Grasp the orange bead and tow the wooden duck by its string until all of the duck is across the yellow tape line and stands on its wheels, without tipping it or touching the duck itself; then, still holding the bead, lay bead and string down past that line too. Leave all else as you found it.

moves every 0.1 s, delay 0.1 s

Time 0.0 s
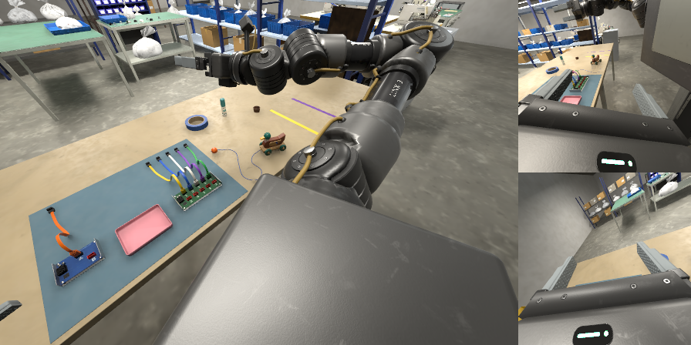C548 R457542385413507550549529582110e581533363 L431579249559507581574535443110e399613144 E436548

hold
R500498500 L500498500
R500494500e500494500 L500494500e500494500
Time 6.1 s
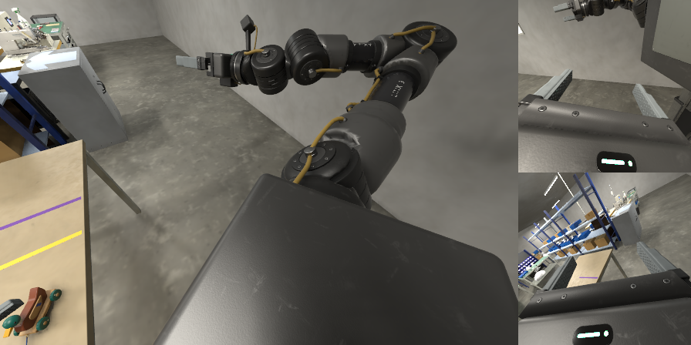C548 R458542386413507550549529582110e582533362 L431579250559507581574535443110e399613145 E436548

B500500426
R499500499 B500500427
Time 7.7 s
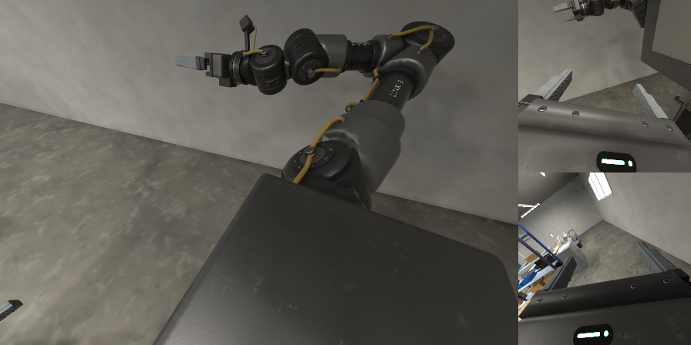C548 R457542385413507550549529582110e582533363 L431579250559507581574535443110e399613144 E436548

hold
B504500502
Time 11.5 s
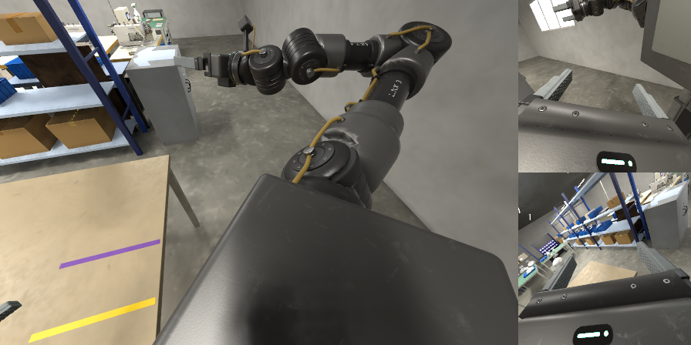C548 R457542385414507550549529582110e576533366 L431579249559507581574535443110e402613141 E436548

B499501577
B499501574
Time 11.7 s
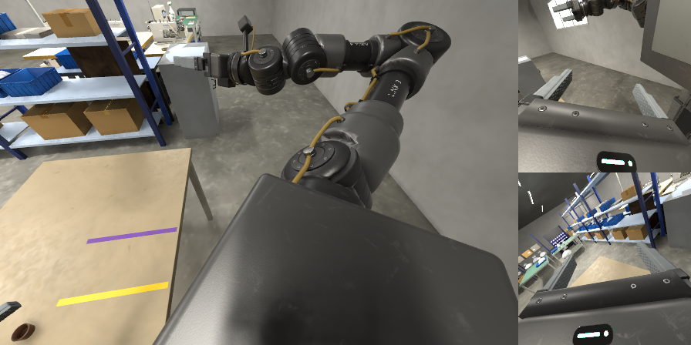C548 R457542385413507550549529582110e577533366 L431579249559507581574535443110e402613141 E436548

B499501571
B499501564
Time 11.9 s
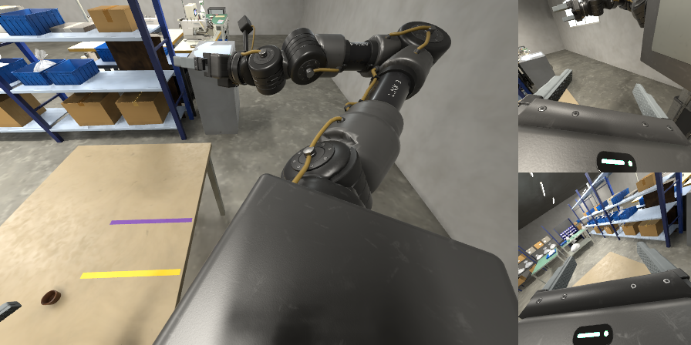C548 R457542385414507550549529582110e581533364 L431579249559507581574535443110e400613144 E436548

B499501556
R501500501 B500501547
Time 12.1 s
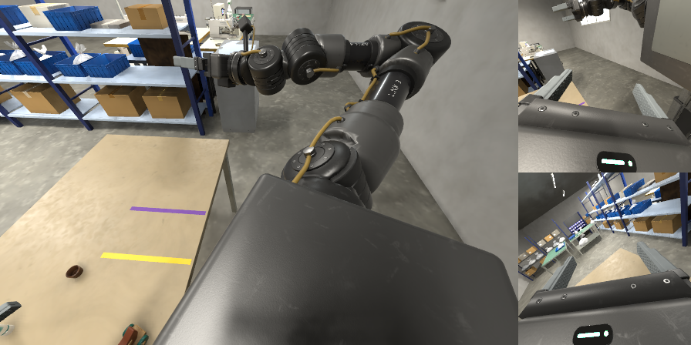C548 R457542385414507550549529582110e581533364 L431579249559507581574535443110e400613144 E436548

B500501539
B499501527
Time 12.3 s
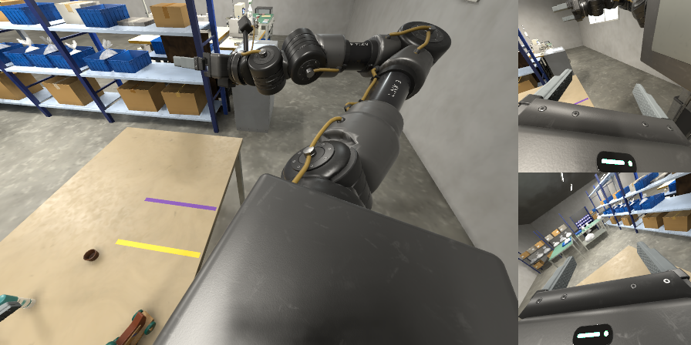C548 R457542385414507550549529582110e581533364 L431579249559507581574535443110e400613144 E436548

R502500500 B499501516
R503500500 L501499501
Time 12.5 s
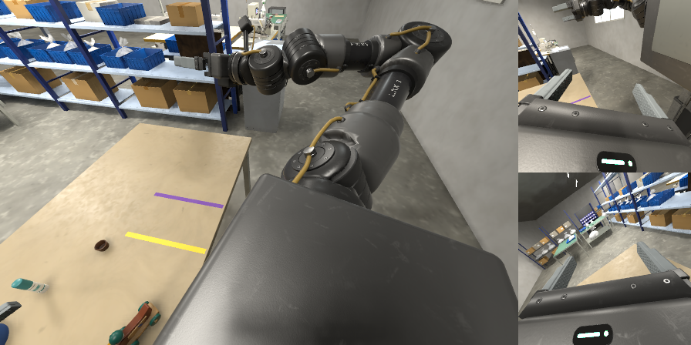C548 R457542385414507550549529582110e581533364 L431579249559507581574535443110e400613144 E436548

hold
hold
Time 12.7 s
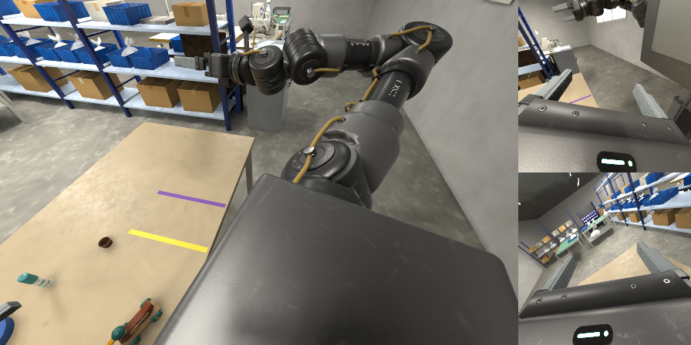C548 R457542385414507550549529582110e581533364 L431579249559507581574535443110e399613144 E436548

hold
hold
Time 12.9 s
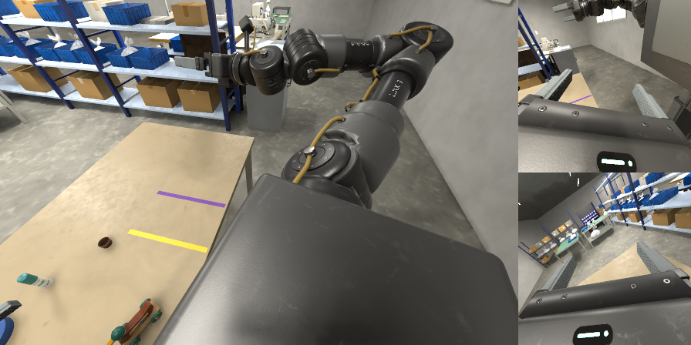C548 R457542385413507550549529582110e581533363 L431579249559507581574535443110e399613144 E436548

B500500500
E510501
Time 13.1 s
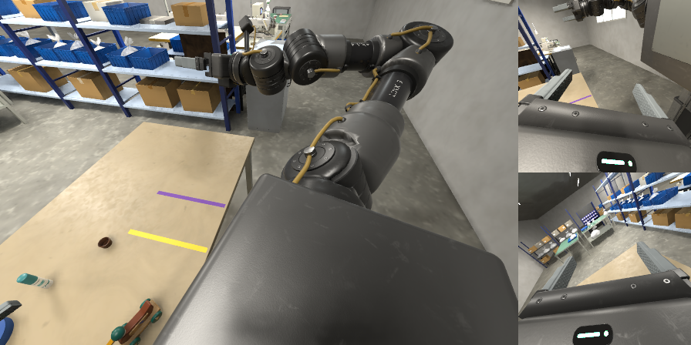C548 R457542385413507550549529582110e581533363 L431579249559507581574535443110e399613144 E436548

E534503
E567506
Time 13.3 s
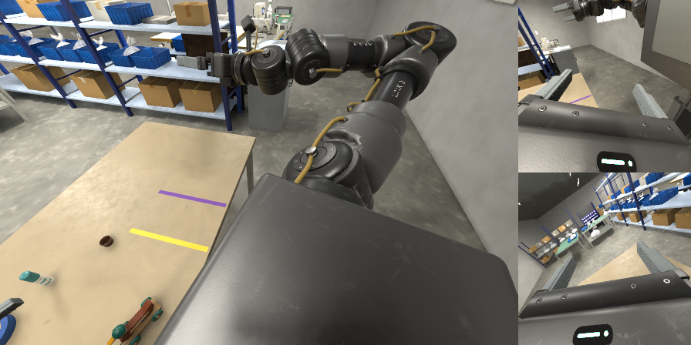C548 R460542386415507552551529581110e584533362 L431579251560507579573535441110e398613147 E437548

E599509
E624512
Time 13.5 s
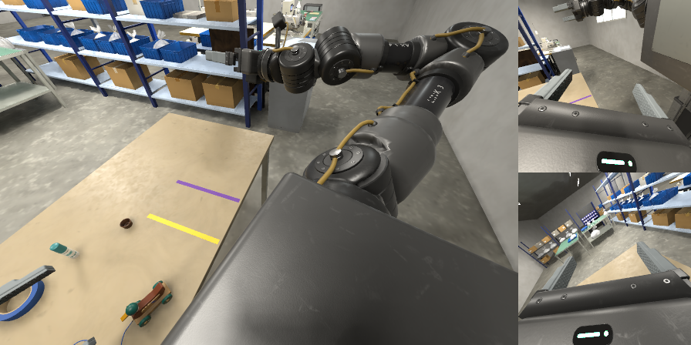C549 R485542390423507564563529572110e603533347 L435579261572507569563535431110e386612163 E446549

E638513
E639513
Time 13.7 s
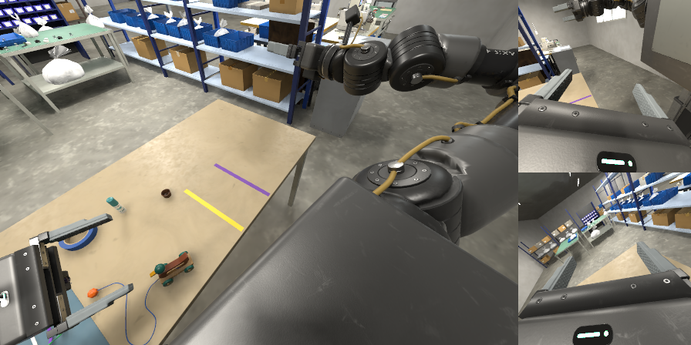C551 R529541389444507582580529552110e631532315 L446578278588507547542535416110e372612197 E462550

E626512
E601510
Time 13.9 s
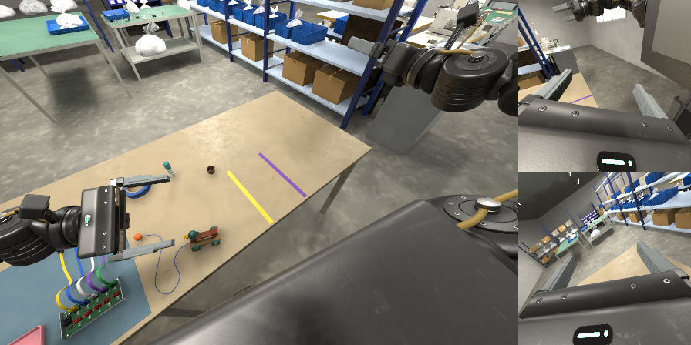C552 R575541373471507596592529525110e651531271 L463578292598507518515535407110e368611238 E479552

E567507
hold
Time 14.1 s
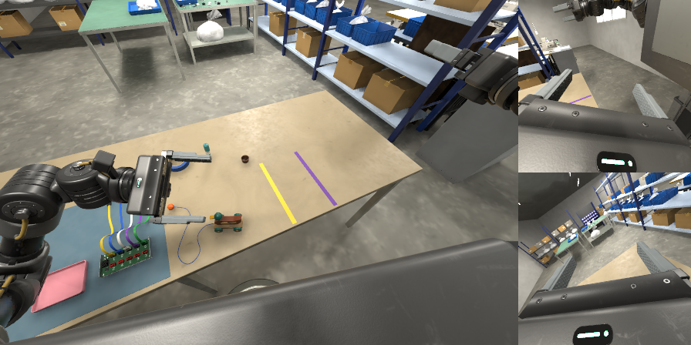C553 R604540353493507599596529505110e656531238 L477577299600507497494535406110e372611266 E492553

hold
hold
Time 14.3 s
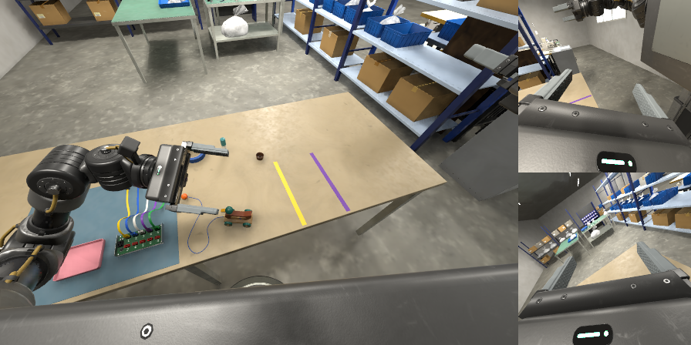C554 R613540346500507600596529498110e656531227 L482577301599507489487535407110e375611276 E496554

hold
hold
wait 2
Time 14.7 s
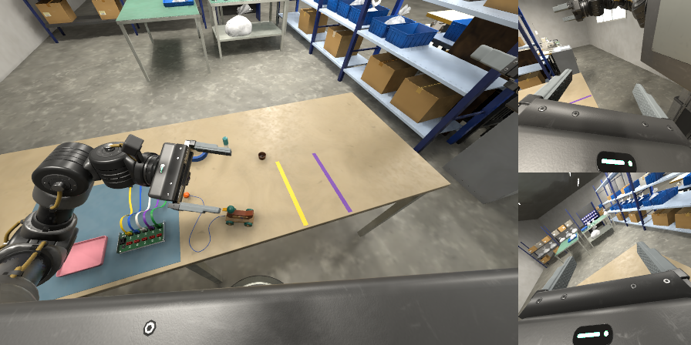C554 R614540345501507600596529497110e656531225 L483577301599507488487535407110e376611277 E497554

B501500506
B504500520
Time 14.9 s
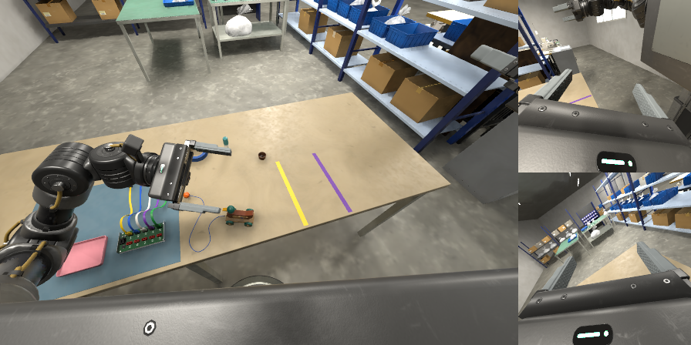C554 R614540345501507600596529497110e656531225 L483577301599507488487535407110e376611277 E497554

R499500501 B507500538
R497500503 B510500550
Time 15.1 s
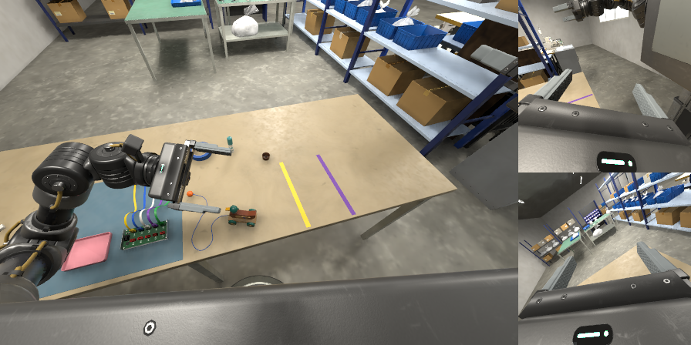C554 R614540345501507600596529497110e655531223 L483577301599507488486535407110e376611279 E497554

L497501502 B511501555
R498500502 B510500551
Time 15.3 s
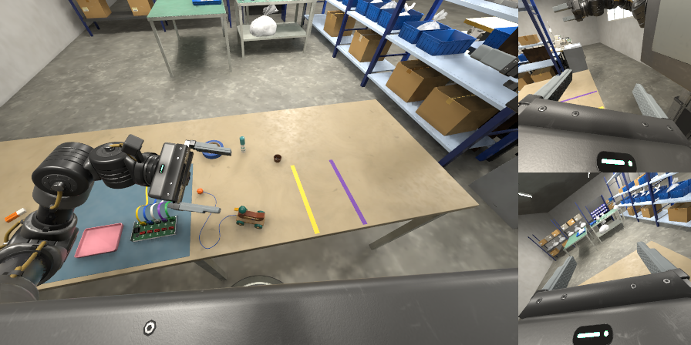C554 R614540345501507600596529497110e656531222 L483577301599507488487535407110e377611279 E497554

B507500540
B504500525
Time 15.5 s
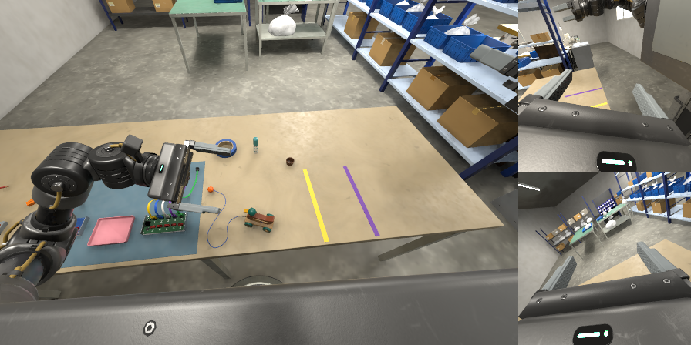C554 R614540345501507600596529497110e657531222 L483577301599507488487534407110e377611277 E497554

R502500496
R502500497 L502499499
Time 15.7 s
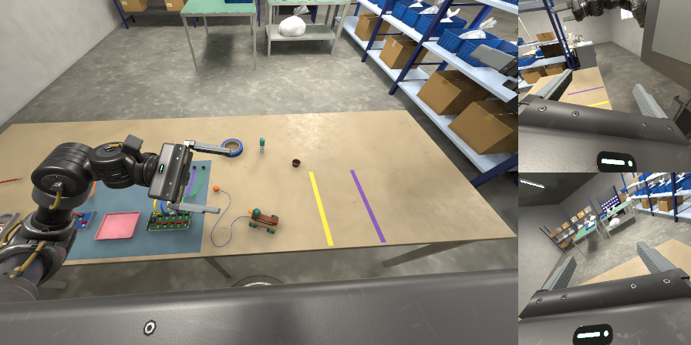C554 R614540345501507600596529497110e656531225 L483577301599507488487535407110e376611277 E497554

hold
hold
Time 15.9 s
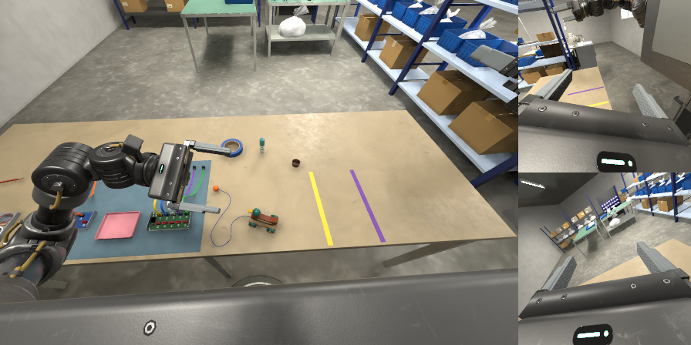C554 R614540345501507600596529497110e656531226 L483577301599507488487535407110e375611277 E497554

hold
R499507508499500501460 B500500500
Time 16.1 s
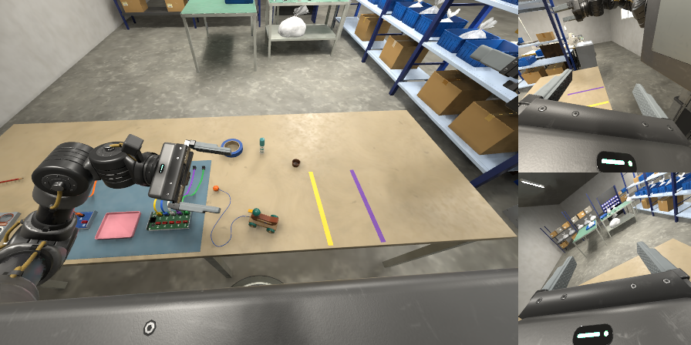C554 R614540345501507600596529497110e656531225 L483577301599507488487535407110e376611277 E497554

R499515516498499502460
R498526526496499503460
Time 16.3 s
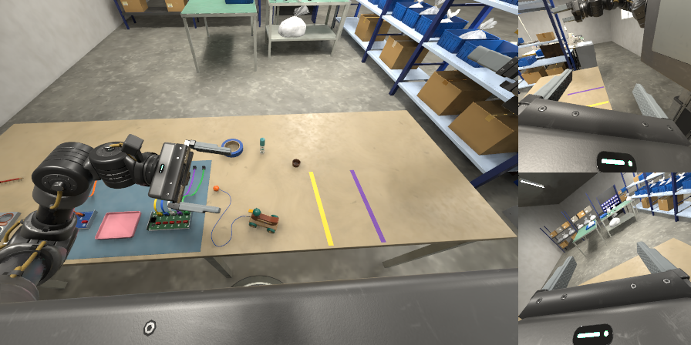C554 R614541346501507600596529497110e656532227 L483577301599507488487535407110e376611277 E497554

R495534533495499503460
R490540536494499503470
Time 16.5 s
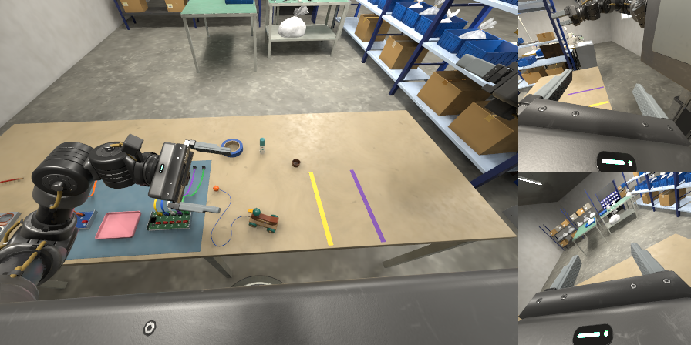C554 R613547352500511599595532497083e657535233 L483577301599507488487535407110e376611277 E497554

R486543537493498503500
R483544535493498503500
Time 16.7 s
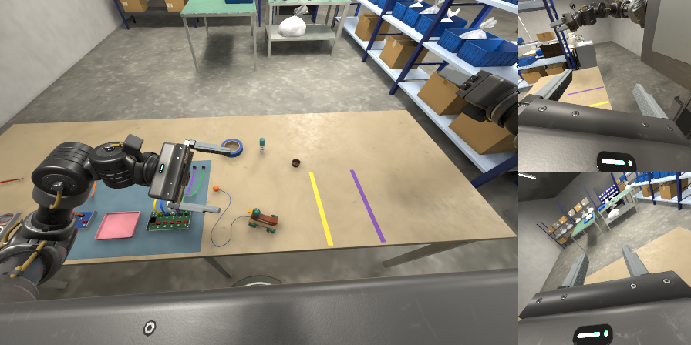C554 R611556359499515599594533496060e659541241 L483577301599507488487535407110e375611277 E497554

R480545532493498502500
R477546529493497501500
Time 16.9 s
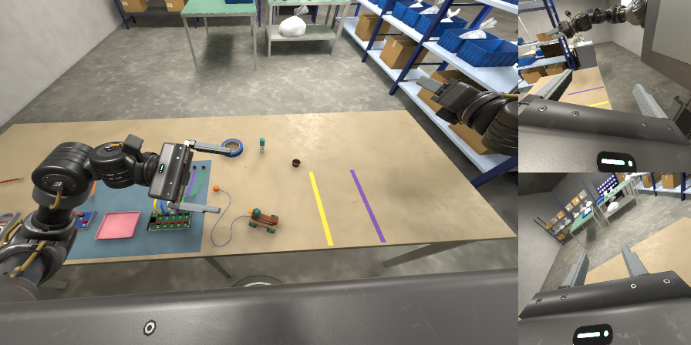C554 R608565366497520598594535496060e659548251 L483577301599507488487535407110e376611277 E497554

R473546528493497501500
R471545525493497501500
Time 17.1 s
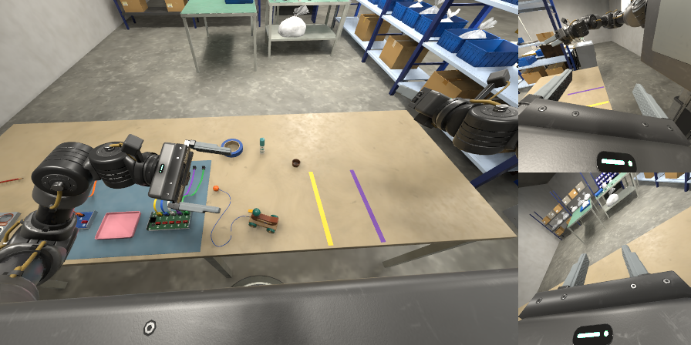C554 R603574372494525597593535497060e657556260 L483577301599507488487535407110e376611277 E497554

R468545523493497500500
R466544520493496499500
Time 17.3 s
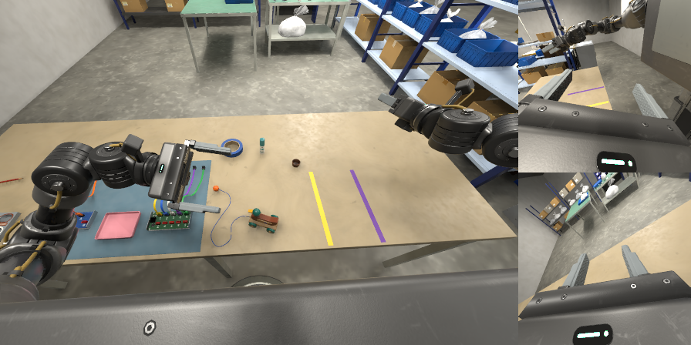C554 R597583378492529595593536497060e654563267 L483577301599507488487535407110e376611277 E497554

R464543517493496499500e479528534
R462543515493495499500
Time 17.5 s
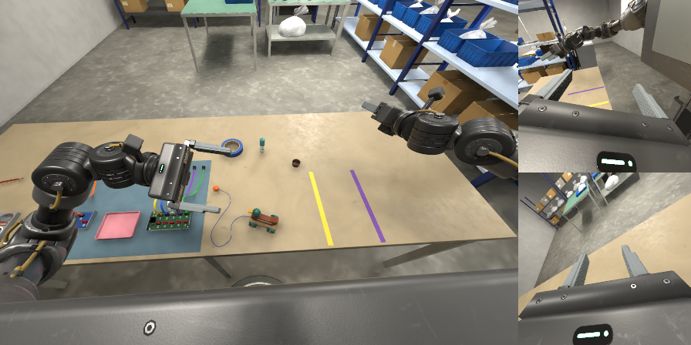C554 R592590381490533594594535497060e651570274 L483577301599507488487535407110e376611277 E497554

R460541513493495498500
R458541510493495498500
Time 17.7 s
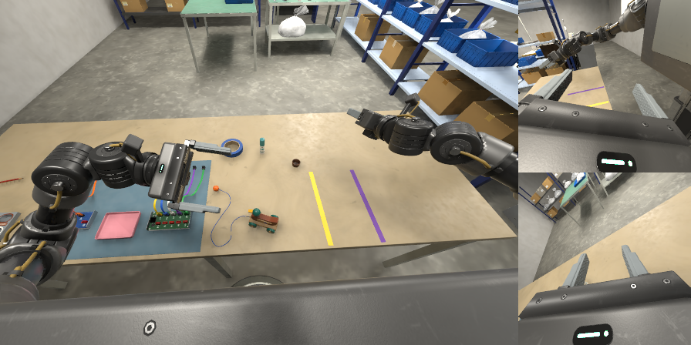C554 R582601385487539591594534499060e647575281 L483577301599507488487535407110e376611277 E497554

R456540508493495498500
R455540506493495497500
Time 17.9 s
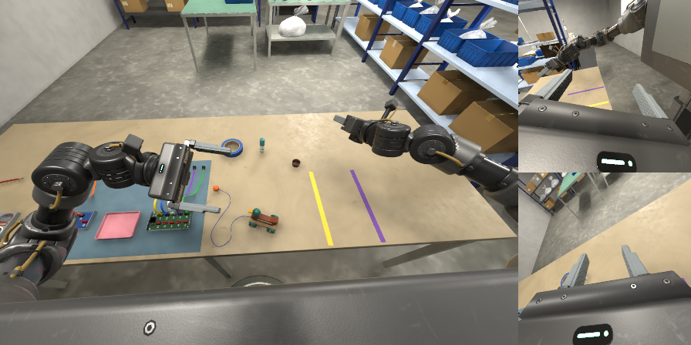C554 R573609387484543589595533501060e642581287 L483577301599507488487535407110e376611277 E497554

R454538504494494497500
R453537501494494497500
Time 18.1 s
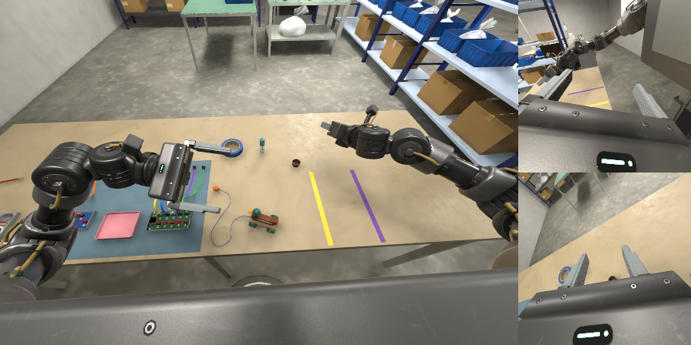C554 R567615388483547587595531502060e636586292 L483577301599507488487535407110e376611277 E497554

R452536499494494497500
R451534497495493496500
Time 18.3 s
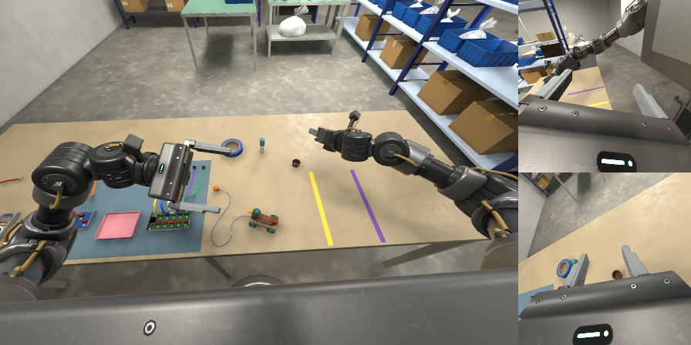C554 R555624388480552583596529506060e629591296 L483577301599507488487535407110e376611277 E497554

R450532495495493496500
R450531493495493496500
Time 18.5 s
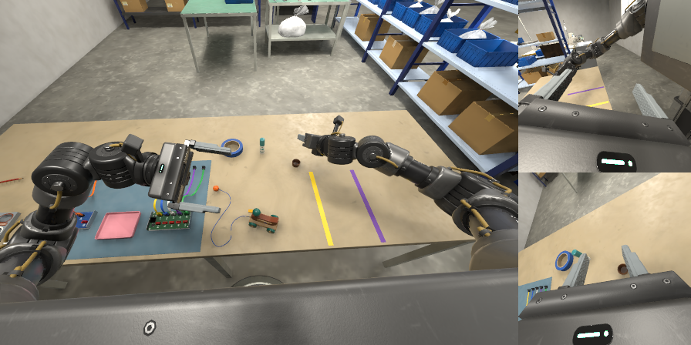C554 R545631387477555580596526510060e623596300 L483577301599507488487535407110e376611277 E497554

R450530491496492496500
R449528489496492496500
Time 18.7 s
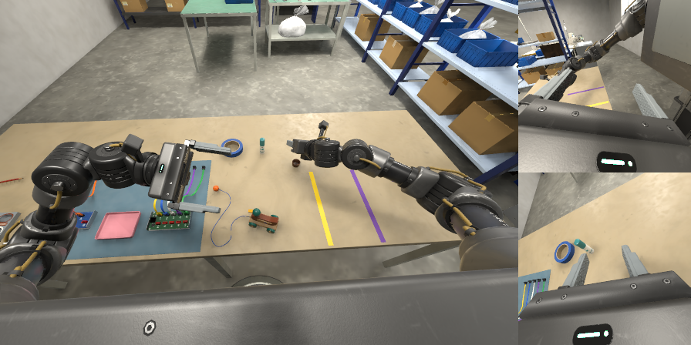C554 R534638386475558577596524513060e616599304 L483577301599507488487535407110e376611277 E497554

R449527486496492495500
R448524485497492495500
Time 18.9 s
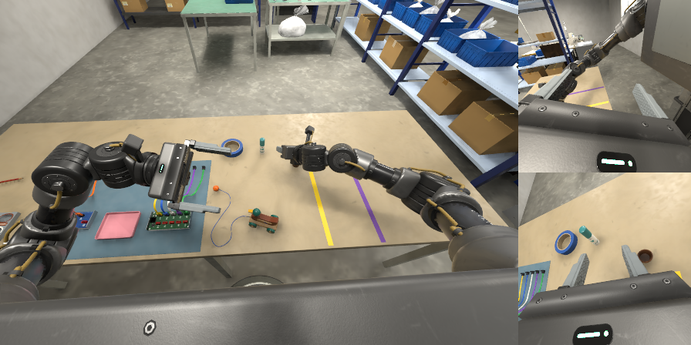C554 R524643384472561574596522518060e609603306 L483577301599507488487535407110e376611277 E497554

R448523483497492495500
R449522481497492495500
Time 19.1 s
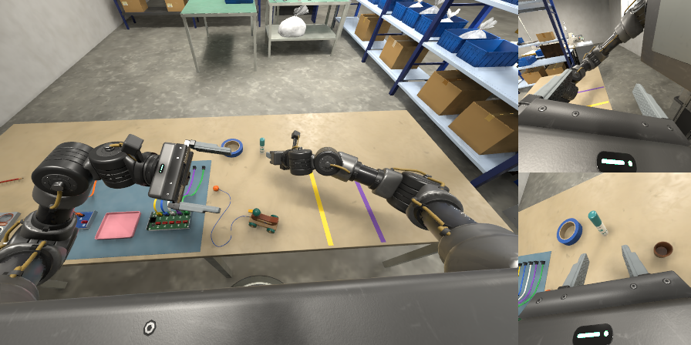C554 R514649381470564571595518523060e601606309 L483577301599507488487535407110e376611277 E497554

R449520479497491495500
R448519478498491495500
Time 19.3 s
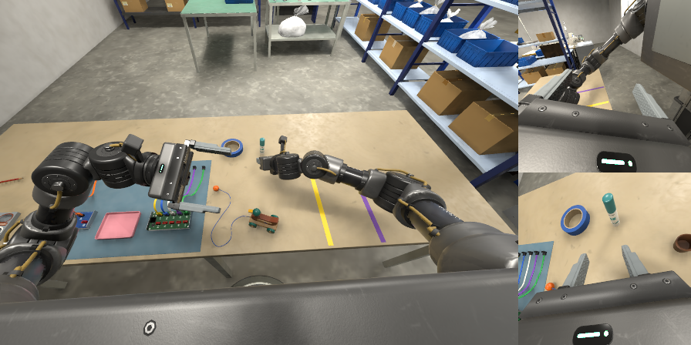C554 R503653377469566568595515528060e593608311 L483577301599507488487535407110e376611277 E497554

R448516477499491495500
R448515474499491495500
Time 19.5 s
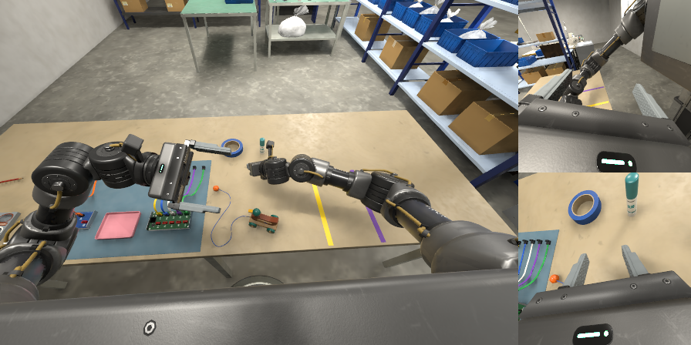C554 R493657372467568565593512534060e585609312 L483577301599507488487535407110e376611277 E497554

R450513473499491495500
R449512471499490495500
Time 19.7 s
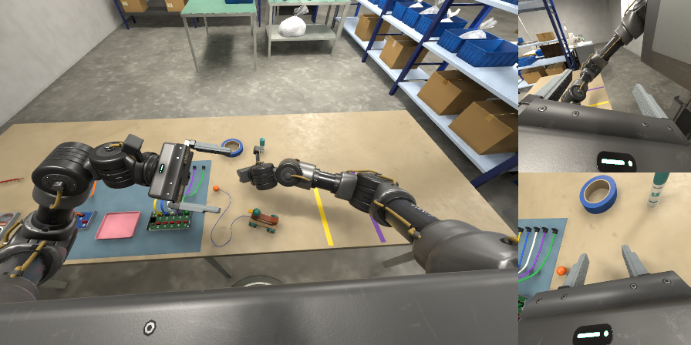C554 R482660367465570563591509540060e577611313 L483577301599507488487535407110e376611277 E497554

R450509471500490495500
R453507471500490495500
